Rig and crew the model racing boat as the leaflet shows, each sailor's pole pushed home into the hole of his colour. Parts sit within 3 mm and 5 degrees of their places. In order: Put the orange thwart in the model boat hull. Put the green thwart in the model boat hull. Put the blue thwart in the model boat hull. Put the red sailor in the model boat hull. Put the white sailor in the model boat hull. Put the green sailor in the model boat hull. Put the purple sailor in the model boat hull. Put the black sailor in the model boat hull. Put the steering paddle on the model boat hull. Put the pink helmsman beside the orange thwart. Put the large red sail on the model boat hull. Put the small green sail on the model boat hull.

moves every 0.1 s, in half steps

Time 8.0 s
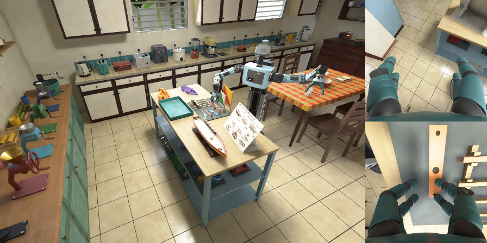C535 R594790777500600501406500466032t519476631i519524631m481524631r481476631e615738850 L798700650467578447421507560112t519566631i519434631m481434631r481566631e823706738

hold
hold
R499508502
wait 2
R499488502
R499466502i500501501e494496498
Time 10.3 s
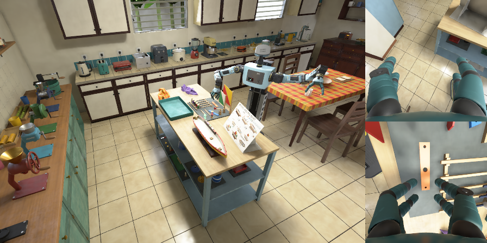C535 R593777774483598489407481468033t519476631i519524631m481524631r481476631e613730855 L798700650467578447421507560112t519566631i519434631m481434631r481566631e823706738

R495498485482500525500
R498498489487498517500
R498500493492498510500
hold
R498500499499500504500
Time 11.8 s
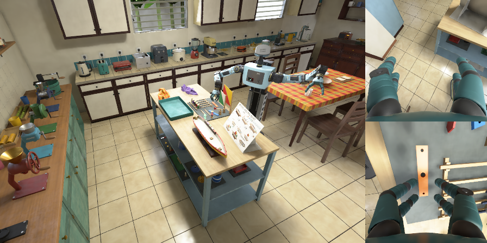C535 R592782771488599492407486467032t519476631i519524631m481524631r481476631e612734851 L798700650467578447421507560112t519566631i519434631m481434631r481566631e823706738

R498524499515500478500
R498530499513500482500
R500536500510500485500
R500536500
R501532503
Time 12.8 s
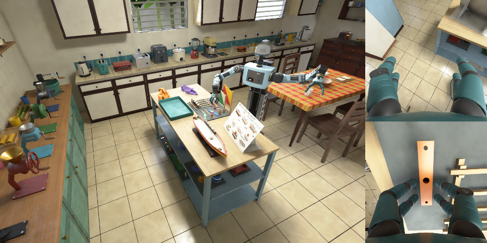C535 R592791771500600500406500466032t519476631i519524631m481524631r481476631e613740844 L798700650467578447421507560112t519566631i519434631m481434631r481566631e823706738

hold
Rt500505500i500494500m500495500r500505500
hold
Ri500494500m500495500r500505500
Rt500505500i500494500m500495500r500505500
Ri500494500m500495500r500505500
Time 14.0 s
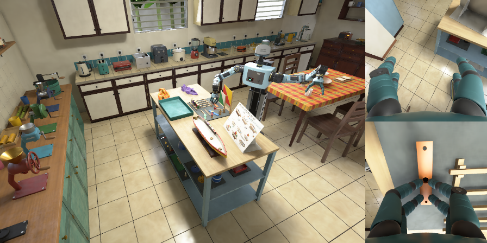C535 R592791771500600500406500466009t519487630i519511630m481512630r481487630e613740844 L798700650467578447421507560112t519566631i519434631m481434631r481566631e823706738

Rt500504499i500491497m500493498r500508497
Rt500505498i500490496m500492497r500509496
Rt500506498i500489495m500491496r500510496
Rt500507498i500488495m500489496r500512496
R499492502t500508497i500486494m500488495r500513495
R499472502t500509497m500487495r500514494
R496450505499504502500t500509496i500484493m500486494r500515493
R493436512499510504500t500510496i500483492m500485493r500516492
R484436524496518505500
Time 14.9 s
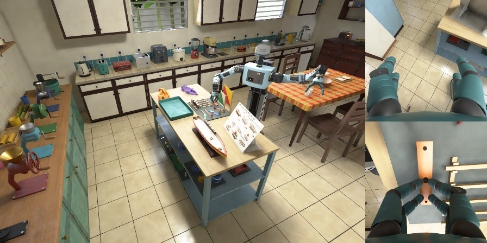C535 R591784772499600499405499468008t519487630i519512630m481512630r481487630e612738845 L798700650467578447421507560112t519566631i519434631m481434631r481566631e823706738

R476444536493530508500
R468452546489538511500e504460553
R464458550489544513500
R461460552489546513500
R462460550491546514500
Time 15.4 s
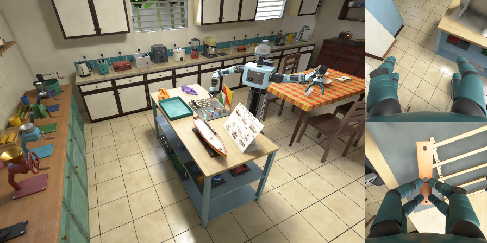C535 R585774780491599493401490494008t519487630i519512630m481512630r481487630e613729856 L798700650467578447421507560112t519566631i519434631m481434631r481566631e823706737

R462460550491546514500e518466548
R465460549490544515500e528494540
R464460550490544515500
R463460552490546515500
R461462552491546514500
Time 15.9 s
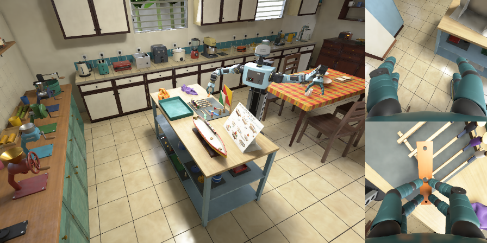C535 R576765790478597491406481528008t519487630i519512630m481512630r481487630e618728864 L798700650467578447421507560112t519566631i519434631m481434631r481566631e823706738

R462464550491546514500
R466468545491540512500
R473474537494532511500
R483482528495522507500
hold
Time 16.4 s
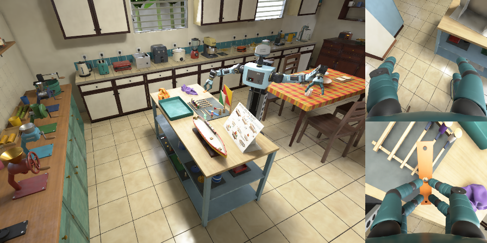C535 R570759799468594491418477553008t519487630i519512630m481512630r481487630e623732866 L798700650467578447421507560112t519566631i519434631m481434631r481566631e823706738

R497496507499506502500
hold
hold
R500500500
hold
B500502499
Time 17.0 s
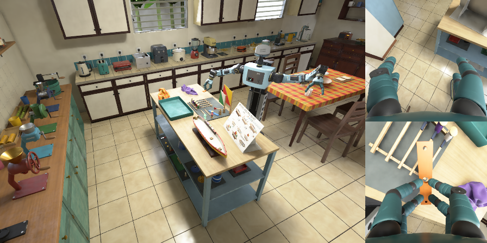C535 R569758800467594492420477555008t519487630i519512630m481512630r481487630e623733866 L798700650467578447421507560112t519566631i519434631m481434631r481566631e823706738

B500505497
B500508495
B500511494
B501514492
B501518489
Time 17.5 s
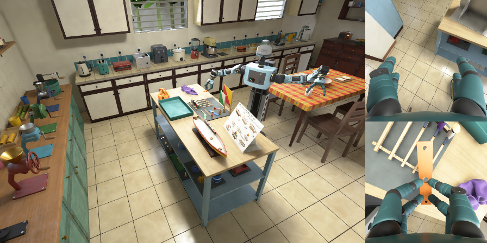C535 R574758799467594493421477557008t519487630i519512630m481512630r481487630e628733865 L799700645465578447422508562112t519566631i519434631m481434631r481566631e825706732

B500521487
B500524485
B501527484
B501530482
B501533480
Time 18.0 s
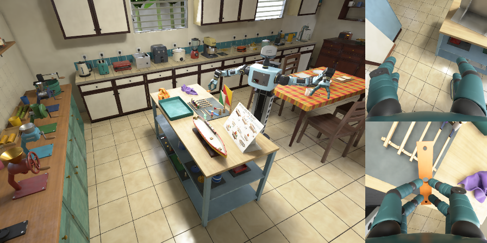C535 R585758798467594495425477562008t519487630i519512630m481512630r481487630e642733861 L800700630462578450426508567112t519566631i519434631m481434631r481566631e831706717

B502536478
B502539476
B502542475
B502544473
B502546472
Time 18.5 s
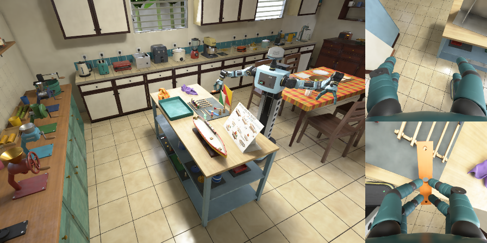C535 R602758795466594498431477568008t519487630i519512630m481512630r481487630e664733852 L799700607458578454433507574112t519566631i519434631m481434631r481566631e839706691

B502549470
B502552469
B502554467
B503556466
B503558465
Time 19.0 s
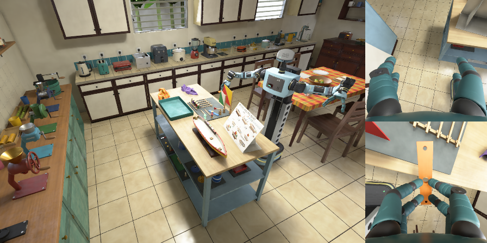C535 R623758789466594502440477577008t519487630i519512630m481512630r481487630e691733838 L796700578452578459443507582112t519566631i519434631m481434631r481566631e845706657

B503559464
B503561463
B503563462
B503565461
B504566460
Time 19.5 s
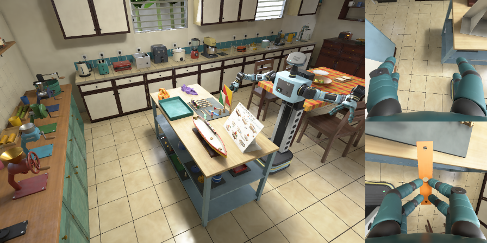C535 R647758778467594507452477584008t519487630i519512630m481512630r481487630e721733817 L787700544447578467455507589112t519566631i519434631m481434631r481566631e848706616

B504567459
B504568458
B504569458
B504570458
B504571457
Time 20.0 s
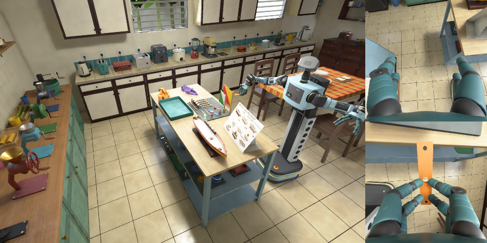C535 R671758763468594512466477591008t519487630i519512630m481512630r481487630e750733789 L772700509442578476470507595112t519566631i519434631m481434631r481566631e843706570

B504571457
B504571457
B504571457
B504572456
B504572456
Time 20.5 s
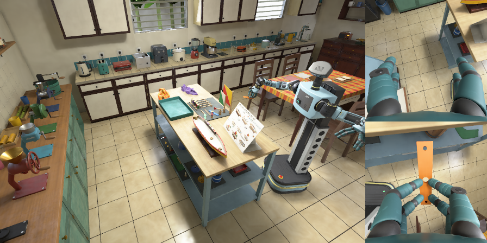C535 R693758743471594517482477596008t519487630i519512630m481512630r481487630e776733756 L750700476439578486486507599112t519566631i519434631m481434631r481566631e831706524

B504571457
B504570458
B504570458
B504569458
B504568458
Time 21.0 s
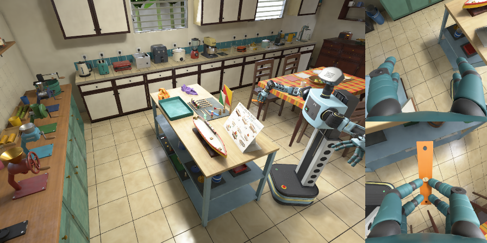C535 R711758720474594522497477597008t519487630i519512630m481512630r481487630e795733719 L724700447437578496502507600112t519566631i519434631m481434631r481566631e811706482

B504568459
B503567460
B503565460
B504563461
B504562463
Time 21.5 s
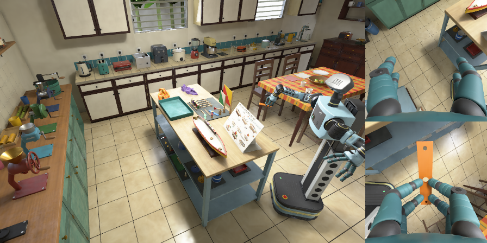C535 R724758696478594526512477596008t519487630i519512630m481512630r481487630e807733682 L696700424437578505518507598112t519566631i519434631m481434631r481566631e787706445

B503560464
B503558464
B503556465
B502555467
B502552469
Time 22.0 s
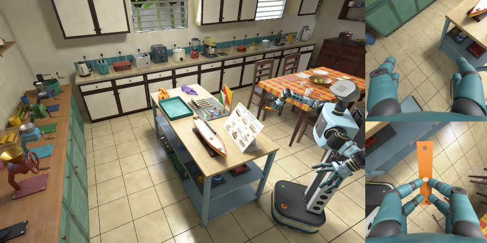C535 R732758674481594528525477594008t519487630i519512630m481512630r481487630e813733649 L668700408439578514530507595112t519566631i519434631m481434631r481566631e761706417

B502550470
B502547471
B502545473
B502542475
B502540476
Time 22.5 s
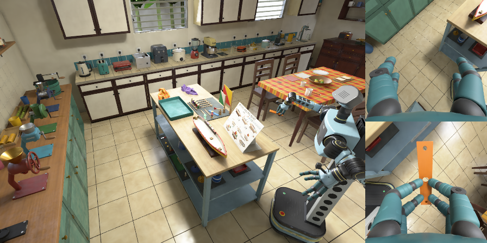C535 R737758656485594530534477591008t519487630i519512630m481512630r481487630e814733621 L645700398440578520540507591112t519566631i519434631m481434631r481566631e738706396

B501537477
B501534479
B501531481
B501528483
B501525485
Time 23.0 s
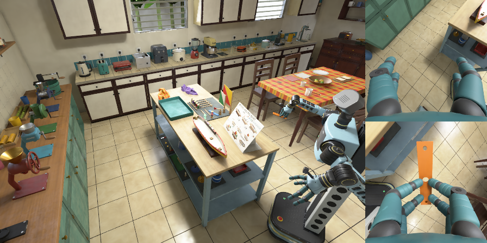C535 R739758643487594531541477588008t519487630i519512630m481512630r481487630e813733602 L628700393442578524547507588112t519566631i519434631m481434631r481566631e720706383

B501522487
B501518489
B500515491
B500512493
B500509495
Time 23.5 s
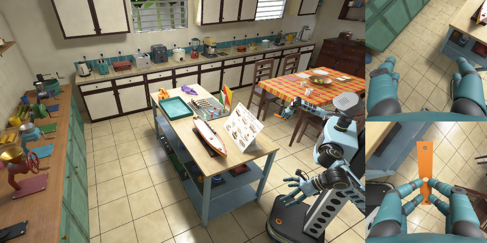C535 R739758636488594532544477587008t519487630i519512630m481512630r481487630e812733592 L620700390443578526550507586112t519566631i519434631m481434631r481566631e710706377

B500506496
hold
B500502499
B501504498
B501507495
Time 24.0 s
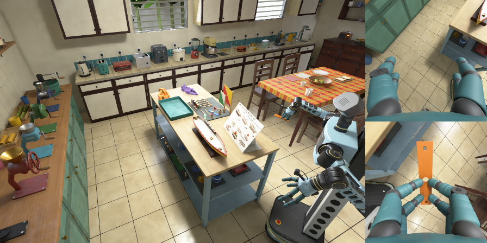C535 R740759635488594532545477586008t519487630i519512630m481512630r481487630e812733589 L618699391443578527551508586112t519566631i519434631m481434631r481566631e707706376

B502511492
B502515490
B502518489
B503522487
B504525484
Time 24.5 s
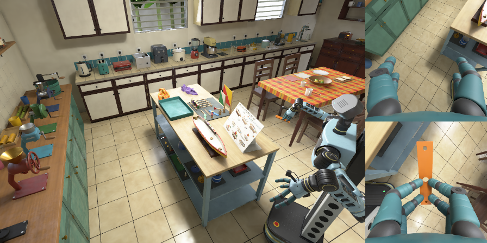C535 R740758628489594532549477584008t519487630i519512630m481512630r481487630e810733581 L607699389444578529555508583112t519566631i519434631m481434631r481566631e697706371

B504528481
B504531480
B505534478
B506537476
B506540474
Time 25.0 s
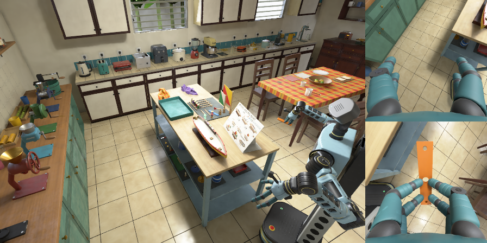C535 R739758615492594533556477580008t519487630i519512630m481512630r481487630e805733563 L587700389447578534561508579112t519566631i519434631m481434631r481566631e676706363

B506543472
B507545470
B508548469
B508550467
B508553466
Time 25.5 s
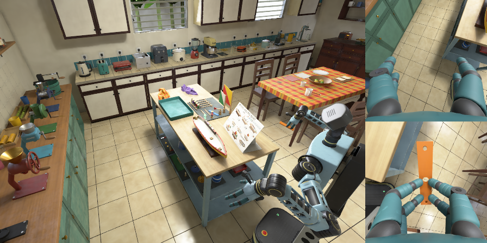C535 R736758598496594534565477572008t519487630i519512630m481512630r481487630e796733538 L558700391452578540570507571112t519566631i519434631m481434631r481566631e644706355

B509555464
B509557463
B509559462
B510561460
B511562459
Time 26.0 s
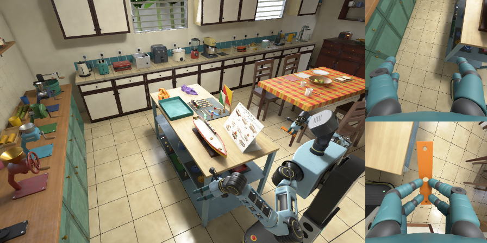C535 R729758576501594534575477562008t519487630i519512630m481512630r481487630e780733509 L523700397458578547580507560112t519566631i519434631m481434631r481566631e604706350

B511564458
B511566457
B511567457
B511567456
B511568455
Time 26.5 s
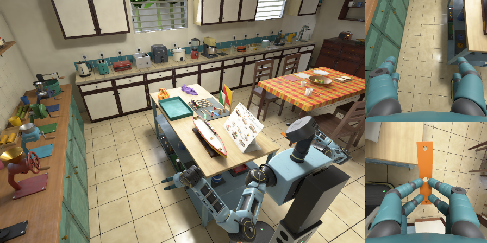C535 R718758554507594533584477549008t519487630i519512630m481512630r481487630e757733480 L485700411466578553589507546112t519566631i519434631m481434631r481566631e557706351

B512570455
B512571455
B512570454
B512570453
B512571453
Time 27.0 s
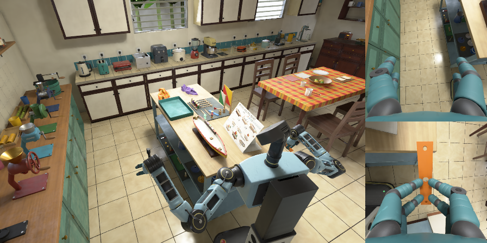C535 R702758532513594531591477533008t519487630i519512630m481512630r481487630e728733452 L447700433476578558595507529112t519566631i519434631m481434631r481566631e509706361

B512571454
B512571454
B512570454
B512569455
B511569455
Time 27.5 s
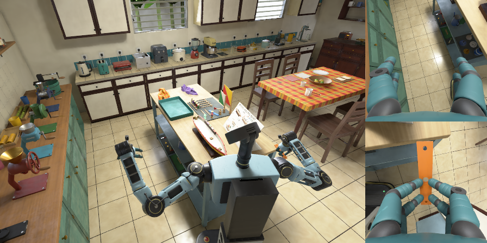C535 R682758514518594529596477517008t519487630i519512630m481512630r481487630e694733431 L414700461487578561599507512112t519566631i519434631m481434631r481566631e462706379

B511568456
B511567456
B511566457
B511565458
B510563459
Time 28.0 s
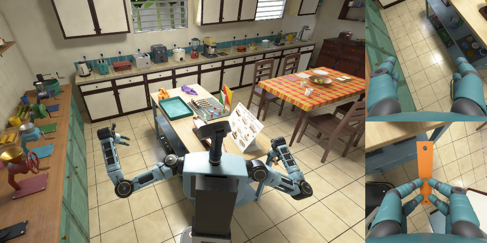C535 R661758500522594525597477501008t519487630i519512630m481512630r481487630e659733416 L388700492497578563600507496112t519566631i519434631m481434631r481566631e422706404

B510561460
B510559461
B510558463
B509556464
B508553465
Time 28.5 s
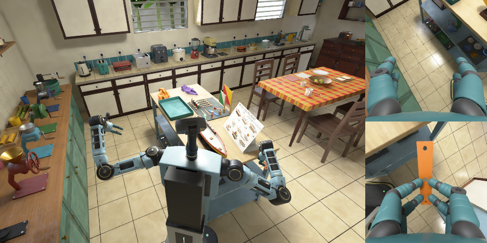C535 R642758491526594522596477487008t519487630i519512630m481512630r481487630e626733408 L370700523506578562598507481112t519566631i519434631m481434631r481566631e390706431

B508551467
B508549468
B507546470
B506543472
B506541474
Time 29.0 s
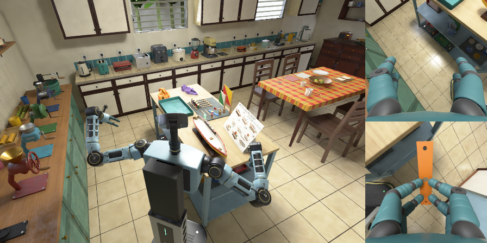C535 R625758485528594519594477476008t519487630i519512630m481512630r481487630e599733405 L359700549513578561595507470112t519566631i519434631m481434631r481566631e367706456

B506538475
B505535477
B504532479
B504528481
B504525484
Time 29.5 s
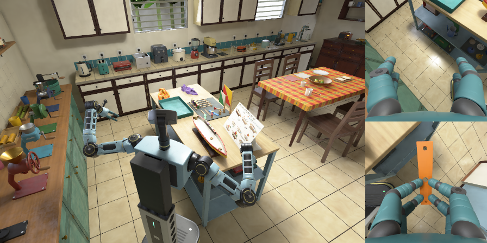C535 R613758483530594516592477468008t519487630i519512630m481512630r481487630e580733404 L353700567518578560592507462112t519566631i519434631m481434631r481566631e353706475

B503522486
B503519488
B502516490
B502513492
B501509494
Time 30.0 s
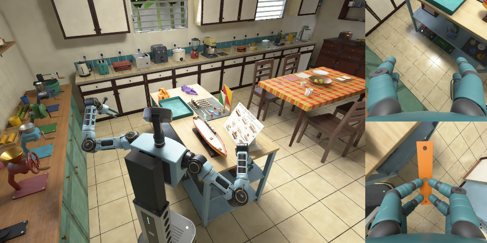C535 R607758482530594515590477464008t519487630i519512630m481512630r481487630e570733405 L350700577521578559591507459112t519566631i519434631m481434631r481566631e346706486

B501505496
hold
B502503500
B504507501
B508512501
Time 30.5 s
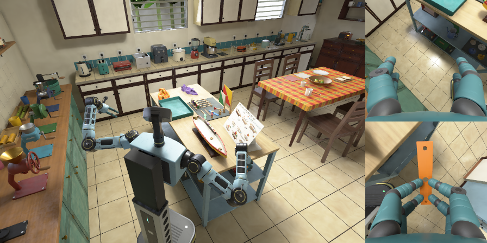C535 R606759484530594515590477464008t519487630i519512630m481512630r481487630e568733407 L350699579521578560591508458112t519566631i519434631m481434631r481566631e345706489

B511516501
B514521501
B518526501
B521530501
B523534502
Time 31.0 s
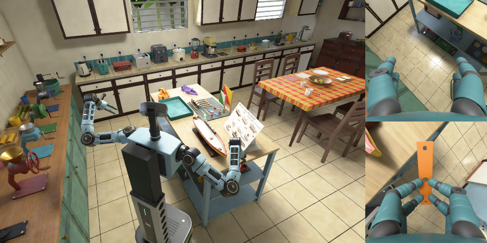C535 R598758499530594515591477464008t519487630i519512630m481512630r481487630e561733421 L342699594521578559591508459112t519566631i519434631m481434631r481566631e338706502

B526538502
B528541502
B530545502
B533548503
B535551503
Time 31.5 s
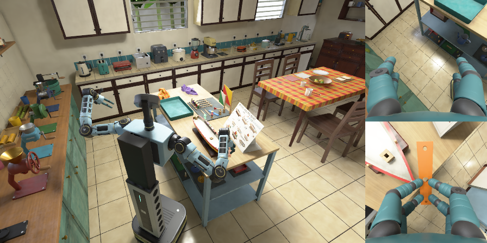C535 R584758527530594516591477465008t519487630i519512630m481512630r481487630e549733447 L327700619520578560591508460112t519566631i519434631m481434631r481566631e324706526

B536553503
B538556503
B539558503
B540559503
B541559503
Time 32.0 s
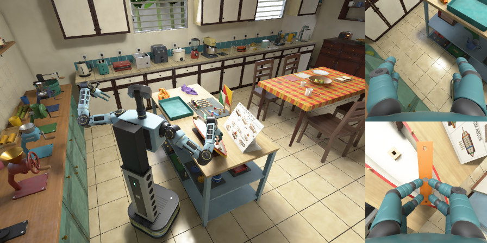C535 R566758562530594516591477466008t519487630i519512630m481512630r481487630e532733481 L308700652519578560592507461112t519566631i519434631m481434631r481566631e307706558

B541560503
B541560503
B541560503
B541560504
B540559504
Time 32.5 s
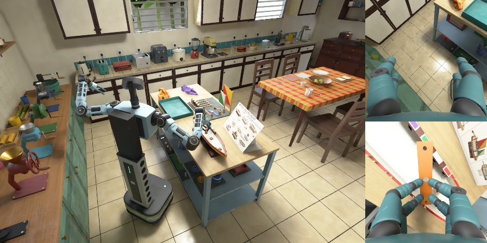C535 R546758600530594516592477468008t519487630i519512630m481512630r481487630e513733518 L287700686519578560592507462112t519566631i519434631m481434631r481566631e287706592

B539557503
B538556503
B536554503
B535551502
B533548502
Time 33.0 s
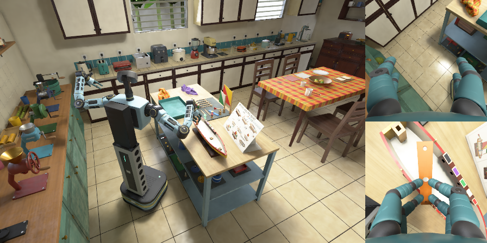C535 R528758633530594516592477468008t519487630i519512630m481512630r481487630e496733551 L268700716518578560593507463112t519566631i519434631m481434631r481566631e269706622

B531545503
B528542503
B526538502
B524534501
B521530501
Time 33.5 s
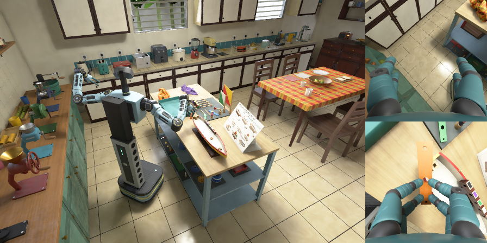C535 R515758656529594516592476469008t519487630i519512630m481512630r481487630e483733576 L255700738518578560593507463112t519566631i519434631m481434631r481566631e256706645

B517526502
B514522502
B512517501
B509512500
B505507500
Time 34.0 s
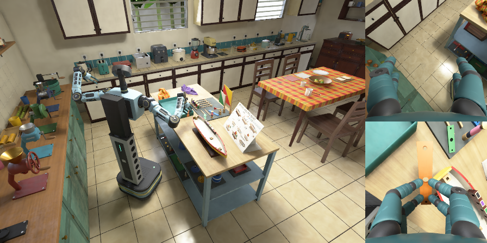C535 R509758667529594517592477470008t519487630i519512630m481512630r481487630e477733588 L248700748517578560593507464112t519566631i519434631m481434631r481566631e249706656

hold
hold
hold
hold
hold
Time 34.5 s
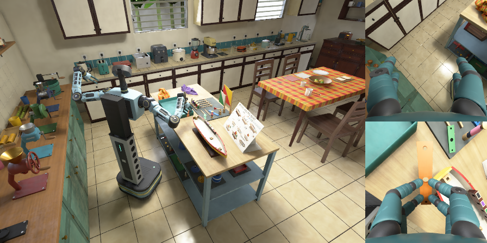C535 R510758667529594517592477470008t519487630i519512630m481512630r481487630e476733588 L248700747517578560593507464112t519566631i519434631m481434631r481566631e249706657

R504500501500502500500
R523500500499508502500
R546500502500516506500
R573498504500526511500
R593498503499534515500
